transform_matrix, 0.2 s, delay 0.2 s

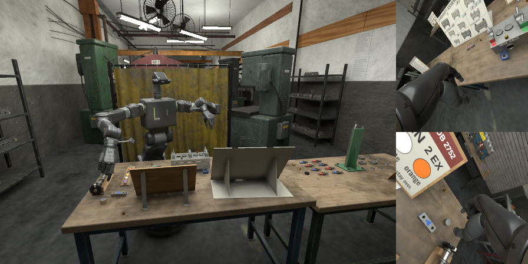R 633 -529 138, -6 -25 -97, 98 -19 -1, 28, tips 15 18 124, 15 76 126, 7 44 74, -10 40 66, -22 39 59. L 402 270 227, 0 17 -99, -100 0 0, 25, tips 15 -19 125, 15 -74 126, 7 -44 74, -10 -40 66, -22 -39 60. Base. Camera 1598 -623 590, -81 53 -26, 55 84 -1
right matrix: 0.185 0.981 -0.057 0.633 0.948 -0.193 -0.252 -0.529 -0.258 -0.008 -0.966 0.138; gripper: 0.028; thumb: 0.015 0.018 0.124; index: 0.015 0.076 0.126; middle: 0.007 0.044 0.074; ring: -0.010 0.040 0.066; little: -0.022 0.039 0.059
left matrix: -0.004 -1.000 0.005 0.402 -0.986 0.005 0.168 0.270 -0.168 -0.004 -0.986 0.227; gripper: 0.025; thumb: 0.015 -0.019 0.125; index: 0.015 -0.074 0.126; middle: 0.007 -0.044 0.074; ring: -0.010 -0.040 0.066; little: -0.022 -0.039 0.060
base: 0.000 0.000 0.000

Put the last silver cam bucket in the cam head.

right matrix: 0.166 0.985 -0.045 0.642 0.952 -0.172 -0.252 -0.571 -0.256 0.000 -0.967 0.068; gripper: 0.027; index: 0.015 0.077 0.126; middle: 0.007 0.044 0.073; ring: -0.010 0.039 0.066; little: -0.021 0.039 0.059
left matrix: -0.004 -1.000 0.005 0.402 -0.986 0.005 0.167 0.269 -0.167 -0.004 -0.986 0.227; ring: -0.010 -0.041 0.066; little: -0.021 -0.039 0.060
